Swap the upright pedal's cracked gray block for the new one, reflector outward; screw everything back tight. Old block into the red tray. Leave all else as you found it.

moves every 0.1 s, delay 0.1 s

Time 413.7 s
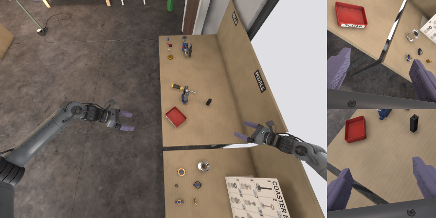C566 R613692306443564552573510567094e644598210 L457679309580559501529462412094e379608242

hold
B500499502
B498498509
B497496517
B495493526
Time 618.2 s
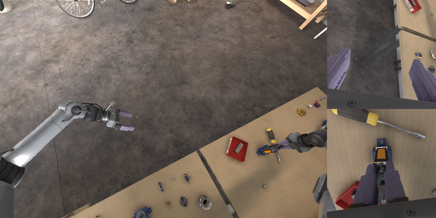C566 R681707281500600500561500421016e630614231 L457678308580559500528462412094e379608242

R500500500500490500500
hold
R500500500500500500484
hold
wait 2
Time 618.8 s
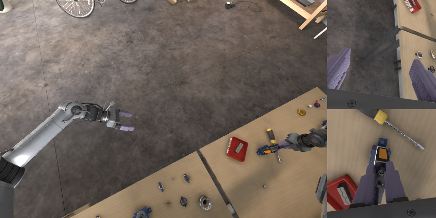C566 R681707281500600500575500433016e631613231 L457678308580559500528462412094e379608242

hold
hold
hold
hold
R500501500500522500500
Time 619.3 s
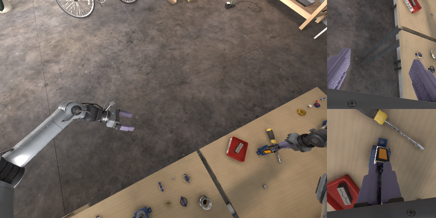C566 R681707281500600500574500433009e631612231 L457678308580559500528462412094e379608242

R500501500500543500500e495509496
R500502500500550500500
R500502500500551500500
R500503500500551500500
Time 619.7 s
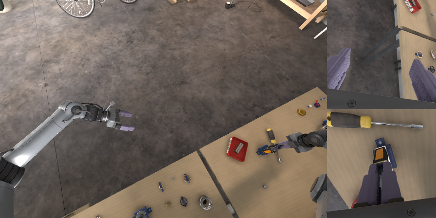C566 R681707281500600500523500403009e629615230 L457678308580559500528462412094e379608242

R500503501500551500500e490513496
R500502501500551500500
R499502501501552500500
R499502501501552500500
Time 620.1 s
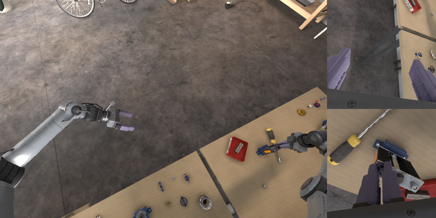C566 R682708281500600500449500414011e626620229 L457679308580559500528462412094e379608242

R500502501500551500500
R500502501500551500500
R500502501500551500500e481516501
R500502501500551500500
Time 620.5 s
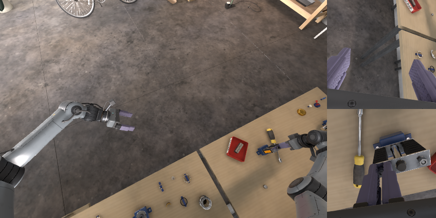C566 R681708281500600500403500474010e620626228 L457679308580559500528462412094e379608242

R500501501500552500500
R500501501501552500500
R501501501501551500500
R501501501500551500500
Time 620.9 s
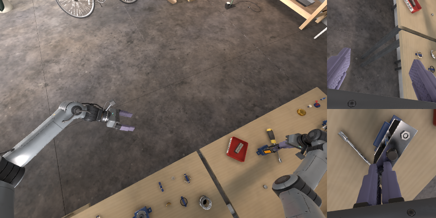C566 R681708281500600500413500550009e612632230 L457679308580559500528462412094e379608242

R501501501500551500500
R501501500500551499500
R501501500500551499500
R501501500501551500500
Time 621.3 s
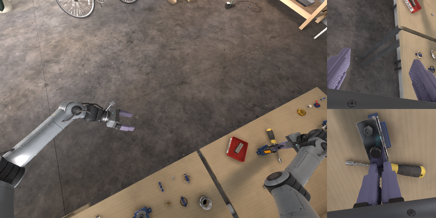C566 R681708281500600499473500596009e608634232 L457679308580559500528462412094e379608242

R501501500501551500500
R501501500500551499500
R501501500500547499500
R501501500500529500500
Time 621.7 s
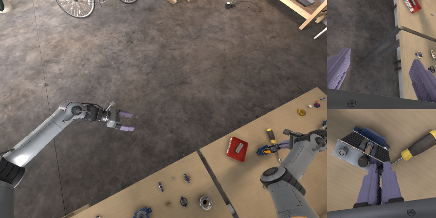C566 R681708281500600500547500588009e605634236 L457679308580559500528462412094e379608242

R501501500500511500500
hold
hold
R501501500500522500500
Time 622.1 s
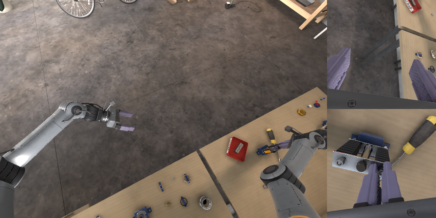C566 R681708281500600500562500579009e605634238 L457679308580559500528462412094e379608242

R501501500500545500500
R501501500500553499500e501493513
R501501500500554499500
R501501500500554500500
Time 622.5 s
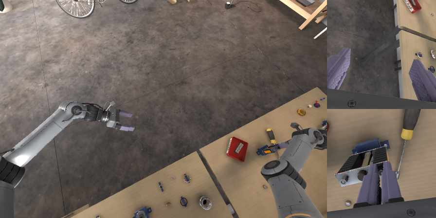C566 R681708281500600500596500526009e605631242 L457679308580559500528462412094e379608242

R500501500500550500500
R500501500500531499500
R500501500500511500500
hold
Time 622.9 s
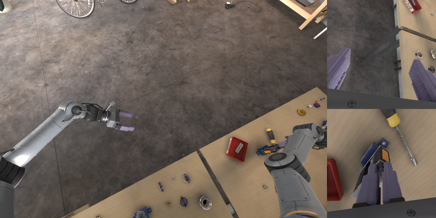C566 R681708281500600500595500470010e607627248 L457679308580559500528462412094e379608242

hold
R500500499500500500510
R500500499500500500506
hold
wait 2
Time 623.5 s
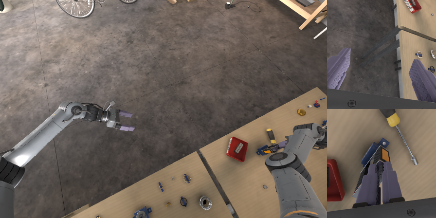C566 R681708281500600500595500469014e607626248 L457679308580559500528462412094e379608242

hold
hold
hold
R500491499500497500520
R500484497500491500500
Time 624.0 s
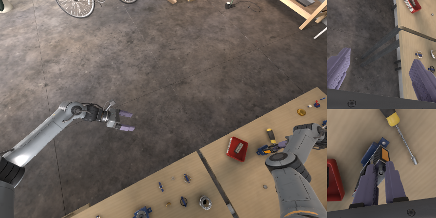C566 R681708281500600500595500469016e607626248 L457679308580559500528462412094e379608242

R497489490500475499500
R492498481500459500500e484527469
R488506470500451501500
R487509462500450500500
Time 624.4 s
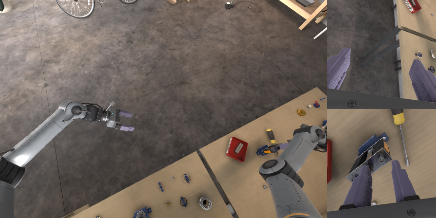C566 R680704276500600500600500506036e603634240 L457679308580559500528462412094e379608242

R486511459500450500500
R484514457500450500500
R485516458500450500500
R486518459500450500500
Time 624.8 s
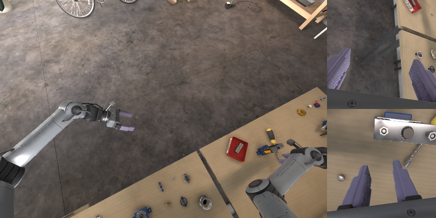C566 R674708259500600500567500574036e592644224 L457679308580559500528462412094e379608242

R486519460500451500500
R486521460500451500500
R487523462500450500500
R488524464500450500500
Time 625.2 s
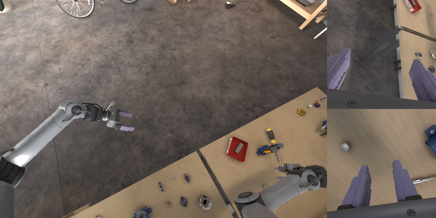C566 R667717240500600500496500600036e581649213 L457679308580559500528462412094e379608242

R489525469500450500500
R490525473500450500500
R493522480500450500500
R495517486500454500500
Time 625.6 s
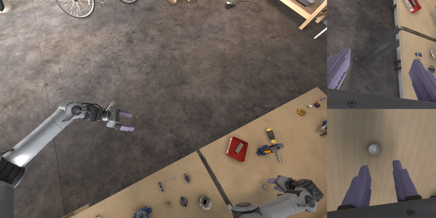C566 R662728226500600500427500569036e578650205 L457679308580559500528462412094e379608242

R497509493500472500500
R499503498500491500500
hold
hold
